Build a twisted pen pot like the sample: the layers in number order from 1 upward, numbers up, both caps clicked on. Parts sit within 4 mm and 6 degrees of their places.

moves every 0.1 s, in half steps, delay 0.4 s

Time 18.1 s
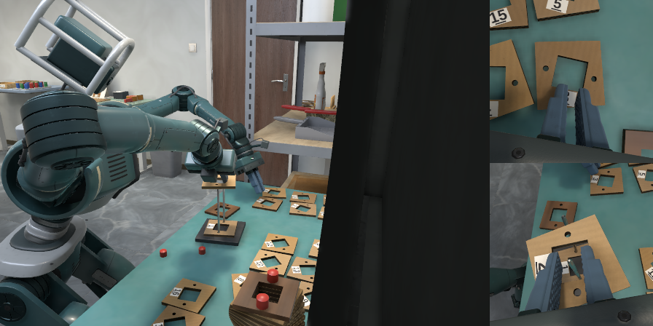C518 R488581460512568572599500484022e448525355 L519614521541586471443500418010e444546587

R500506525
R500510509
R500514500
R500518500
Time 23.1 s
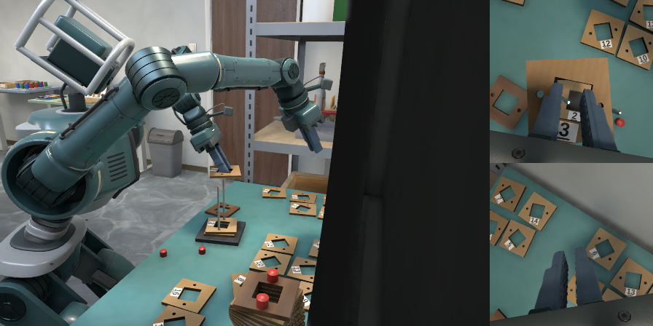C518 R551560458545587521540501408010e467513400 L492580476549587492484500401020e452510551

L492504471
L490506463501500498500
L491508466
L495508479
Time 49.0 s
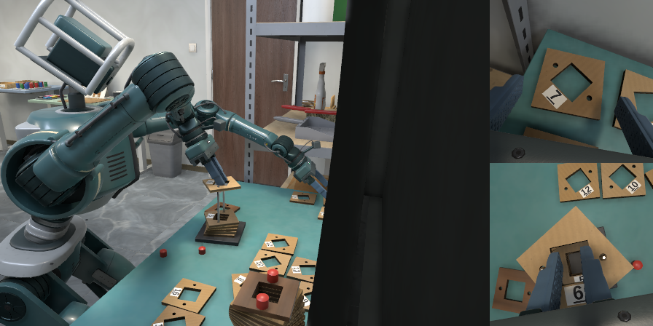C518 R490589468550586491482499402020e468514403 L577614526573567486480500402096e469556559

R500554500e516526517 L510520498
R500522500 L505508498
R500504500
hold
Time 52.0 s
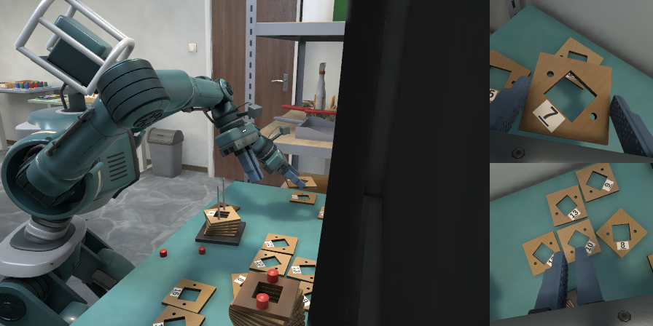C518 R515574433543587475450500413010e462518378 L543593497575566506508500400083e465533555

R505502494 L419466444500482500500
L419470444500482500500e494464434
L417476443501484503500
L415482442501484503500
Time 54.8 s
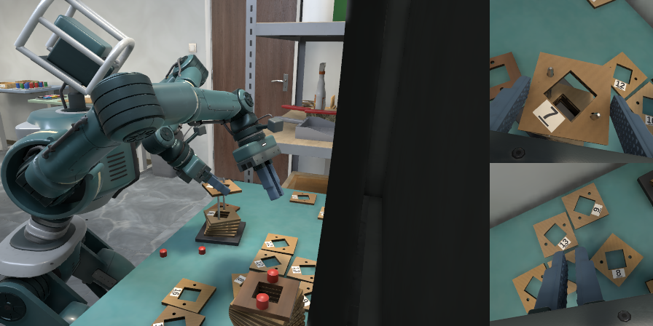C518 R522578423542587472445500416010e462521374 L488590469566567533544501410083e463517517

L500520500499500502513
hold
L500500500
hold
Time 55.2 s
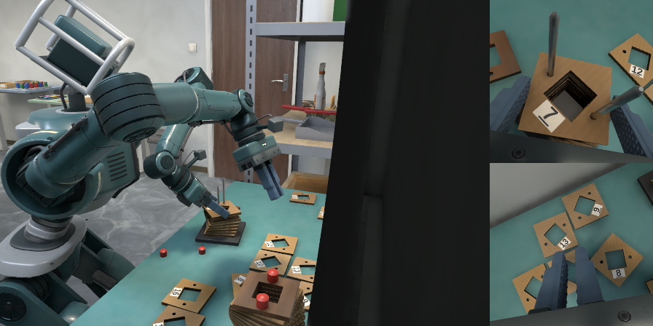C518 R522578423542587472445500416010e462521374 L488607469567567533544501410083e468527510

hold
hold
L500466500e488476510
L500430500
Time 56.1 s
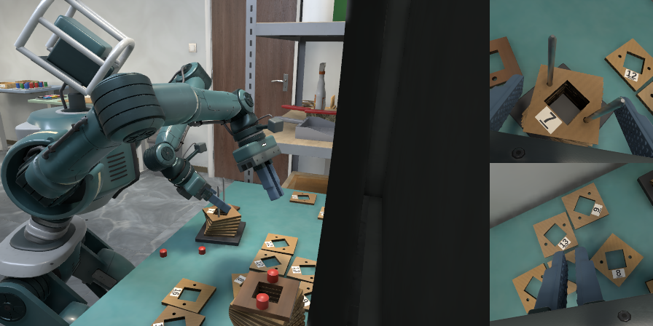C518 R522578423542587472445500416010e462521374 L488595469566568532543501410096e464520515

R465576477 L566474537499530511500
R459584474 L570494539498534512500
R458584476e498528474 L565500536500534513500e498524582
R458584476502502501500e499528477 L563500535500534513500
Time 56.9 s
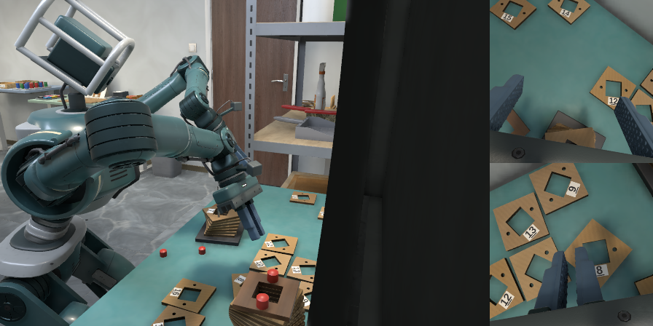C518 R511601416542586472445500416010e461528366 L508576480563577511513503401096e461518544

L568502542500532513500
L559502538499524511500
L546500529500516504500
L527500517
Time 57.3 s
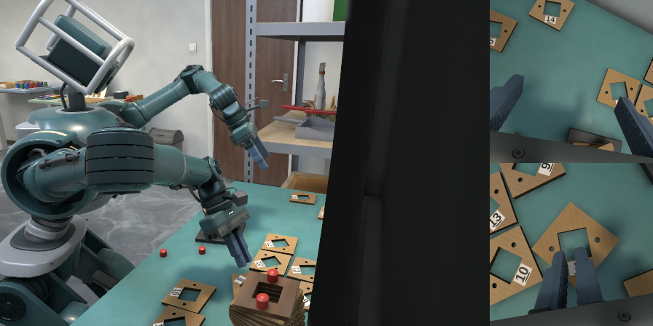C518 R504614412542587472445500417010e462537361 L523577489554584493485502401096e460527560

L509498505500502500500
hold
L498500499
hold
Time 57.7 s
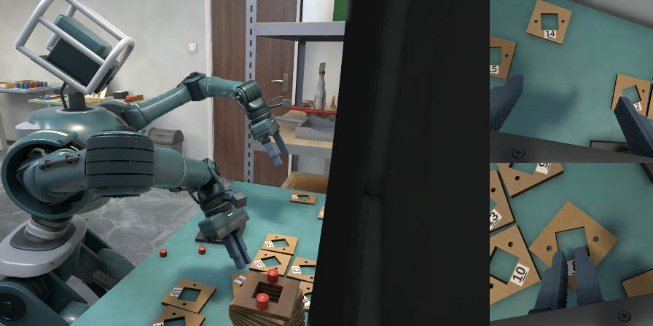C518 R504614412542587472445500417010e462537361 L533577495548587486472500404096e461533562

hold
R506510497
R511522492500502500500
R516532490
R519534490500502500500e508530497
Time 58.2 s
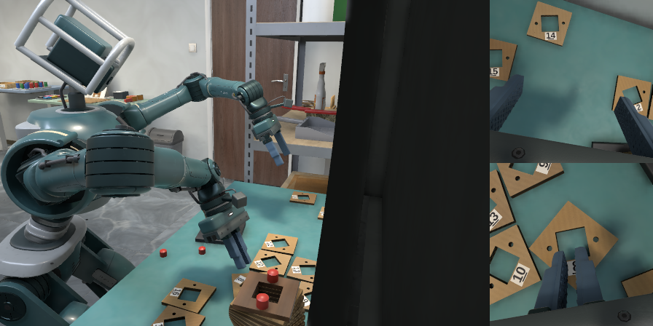C518 R504614412542587472445500417010e462537361 L533577495548587486472500404096e461533562

R516536490500502500500e506538492
R512532490e504530493
R507520495
R504508497500500500512
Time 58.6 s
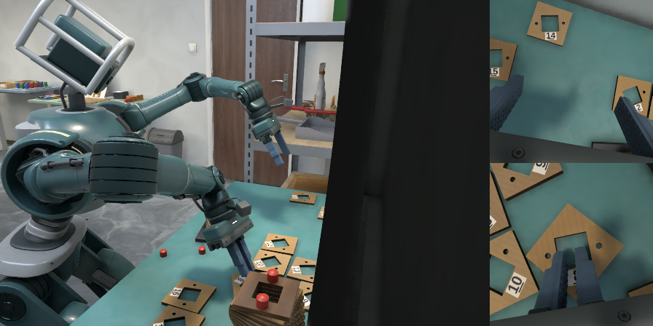C518 R507619411541587472444500417010e463540361 L533577495548587486472500404096e461533562

hold
hold
hold
R500498500500500500507
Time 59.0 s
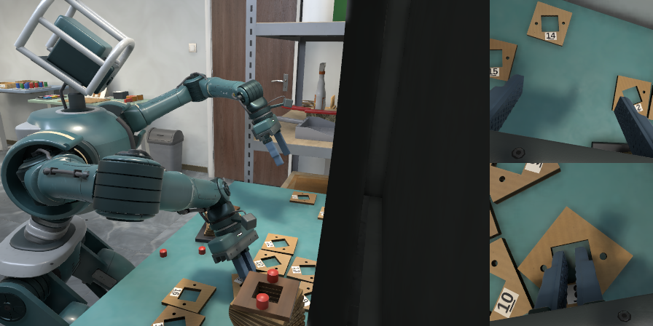C518 R510625409541587471443500418014e464546360 L533577495548587486472500404096e461533562

R500490500
R499478502
R495456513500496500500
R491434527500492500500
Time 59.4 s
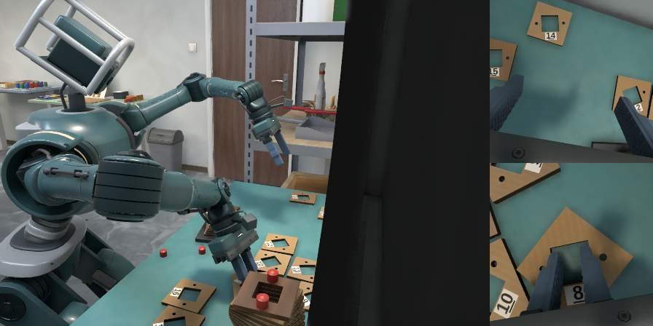C518 R510624409541587472443500418020e464546360 L533577495548587486472500404096e461533562

R484418544500486500500
R479412557500482500500e499448524
R476412564500482500500
R474416568500480500500
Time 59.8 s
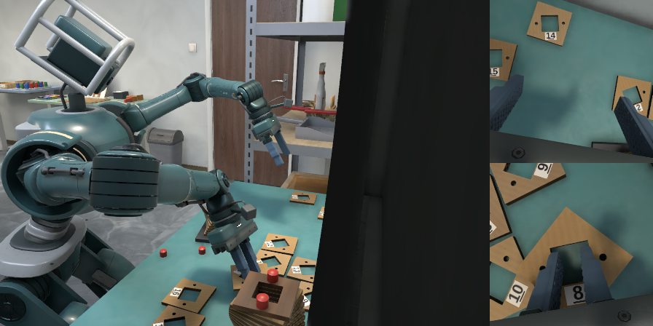C518 R509617411542587473445500417020e463544360 L533577495548587486472500404096e461533562

R476416568500478500500
R476416568500478500500
R473420574500480500500
R472432580500480500500e505454555
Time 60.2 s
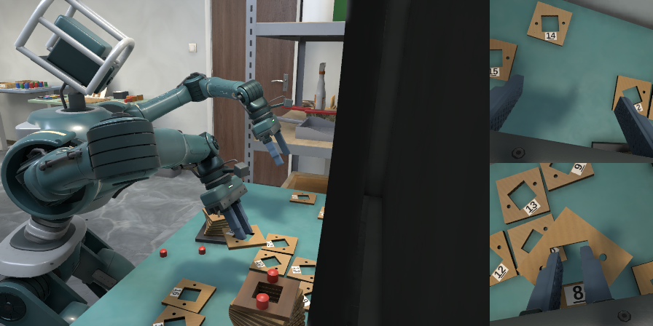C518 R503596425546587479458500409020e463531365 L533577495548587486472500404096e461533562

R467458589499482502500e511458569
R465488592500484500503e519470575
R471514577500488500500
R481528553500492500500
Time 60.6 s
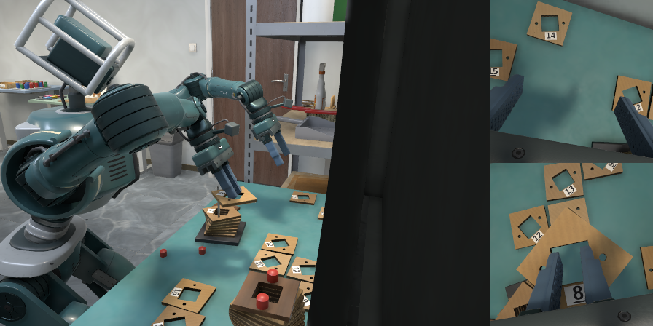C518 R498579442548587487473500404020e463521375 L533577495548587486472500404096e461533562

R491520527
R496508507
hold
hold
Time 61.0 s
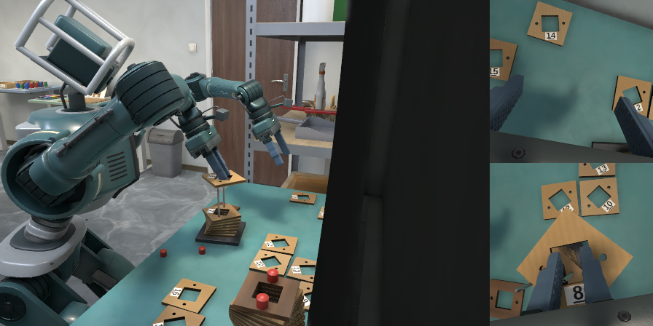C518 R491580458549586491482500402020e468518390 L533577495548587486472500404096e461533562

hold
hold
R500502518500500500507
R498504535
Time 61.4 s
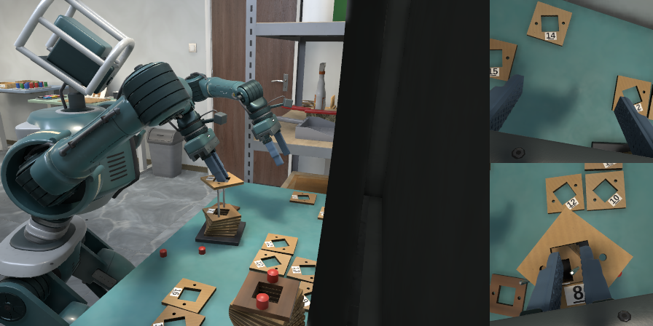C518 R491581459549587491482500402020e468518391 L533577495548587486472500404096e461533562

R495506545
R494506542
R496508525501500498500
R498510508
R500514500
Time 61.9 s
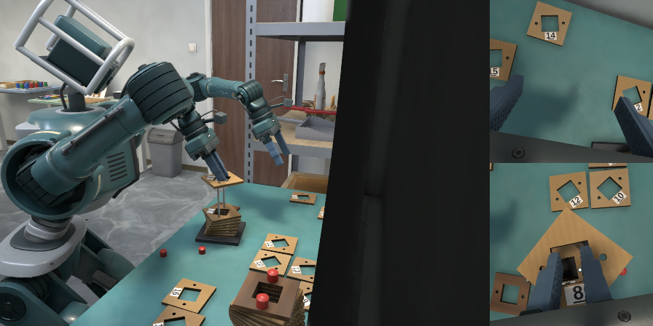C518 R491581463549587491482500402020e469518394 L533577495548587486472500404096e461533562

R500518500
R500530500
R500544500
R500558500
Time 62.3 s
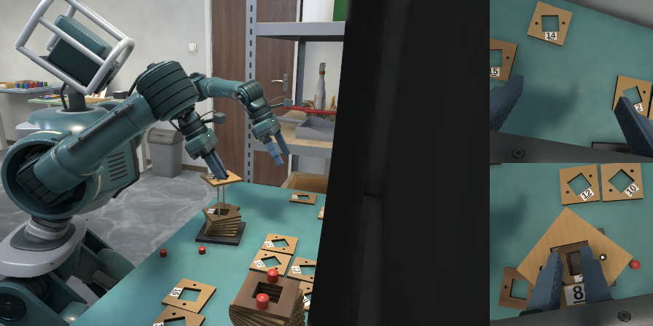C518 R490583468550586491482500402020e471518401 L533577495548587486472500404096e461533562

R500566500e515522519
R500572500
R500566500
R500544500
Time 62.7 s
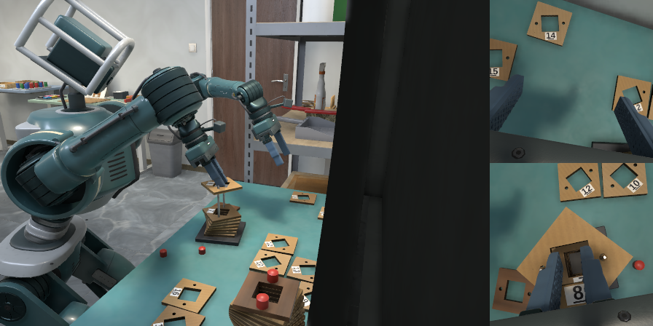C518 R490591468550586491482500402020e474522403 L533577495548587486472500404096e461533562

R500518500
hold
hold
R500500500500500500490
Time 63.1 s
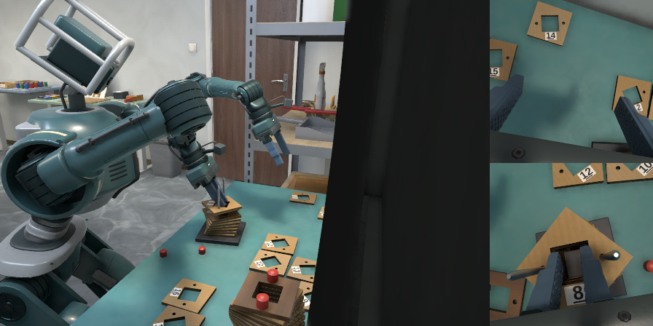C518 R490606468550586491482500402020e477527407 L533577495548587486472500404096e461533562

hold
hold
hold
hold
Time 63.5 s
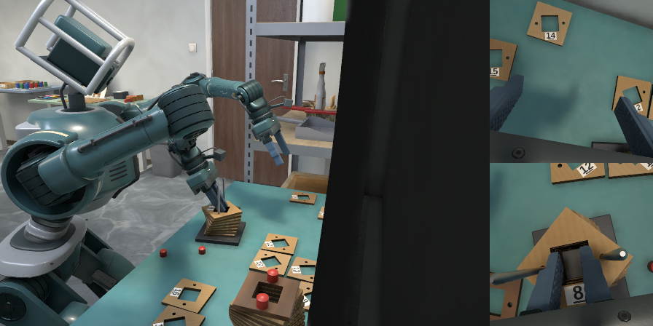C518 R490607468550586491482500402020e477528407 L533577495548587486472500404096e461533562

hold
R500466500
R500428500
R501404498
R501396498
R505394491499498502500e467456469
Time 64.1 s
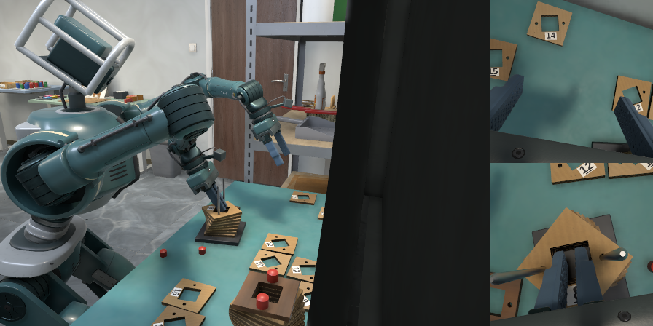C518 R490607468550586491482500402010e477528407 L533577495548587486472500404096e461533562

R509406478497494501500
R522460453500484500500
R534522430500472500500
R538558423500466500500
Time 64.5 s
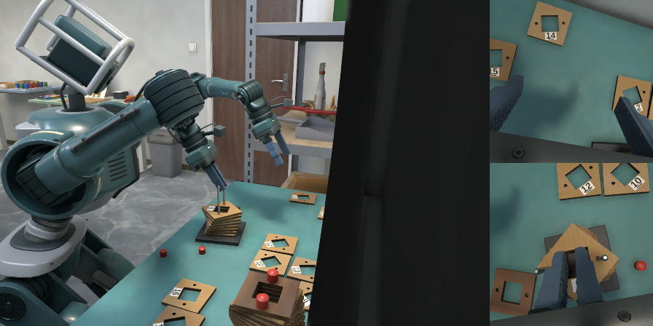C518 R490585468550586491483500402010e470517400 L533577495548587486472500404096e461533562

R533566429500464500500
R530570434500462500500
R530570434500462500500e467566408
R530570434500464500500e457562414
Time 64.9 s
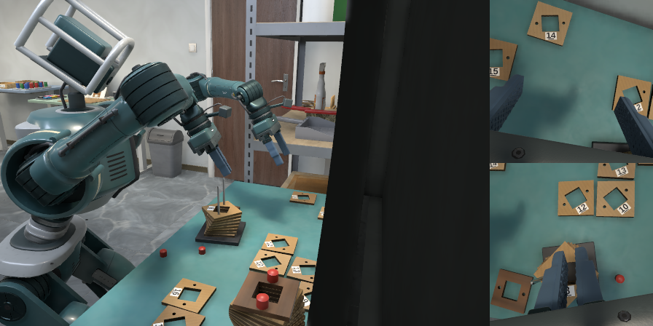C518 R495579458550586497495500400010e468520386 L533577495548587486472500404096e461533562

R530572434500466500500
R527560444500476500500
R519542458500486500500
R509522478
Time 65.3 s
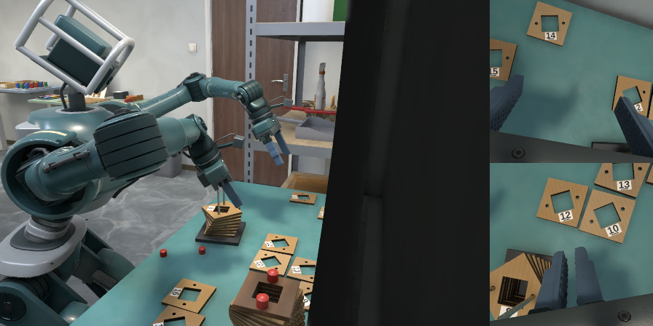C518 R502596442549586513525500403010e461538360 L533577495548587486472500404096e461533562

hold
hold
hold
hold
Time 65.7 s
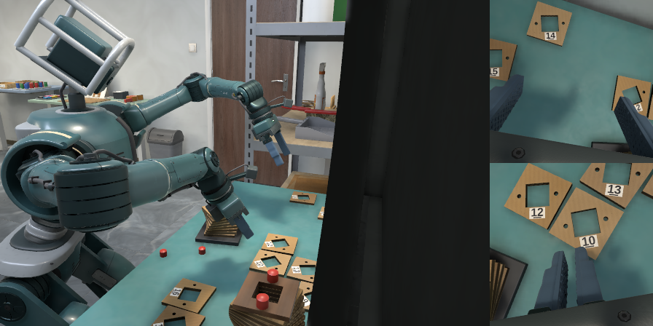C518 R507607432546586521540501408010e455545352 L533577495548587486472500404096e461533562

hold
R500494500e501488503 L500492500e498490499
R500482500e501476503 L500480500e498478499
R500466500e502468501 L500468500e500466500
R500456500e502460501 L500458500e500458500
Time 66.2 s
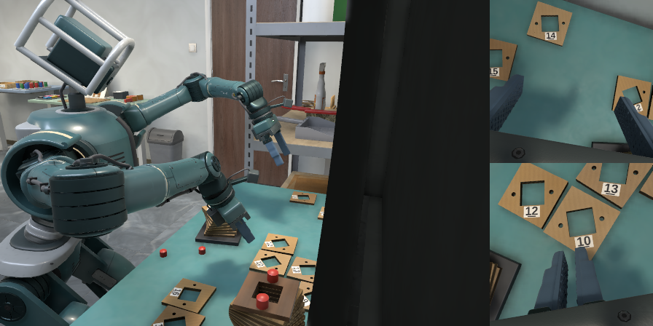C518 R507607431546586521540500408010e455546351 L533577495548587486472500404096e461533562

R500448500e500454500 L500448500e498454499
R500450500e500456500 L500448500e498456499
R500456500e500458500 L500456500e500458500
R501458498e500456500 L500458500e500456500
